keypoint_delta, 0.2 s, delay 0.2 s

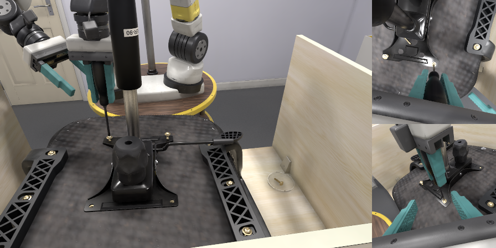R -276 277 606, 73 57 -38, -46 0 -89, 74. L -209 289 552, -5 100 -6, -100 -6 -4, 27. Camera 645, -1 56 83, 100 2 0

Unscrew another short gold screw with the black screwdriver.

R500500500 L501502500535500486465498514
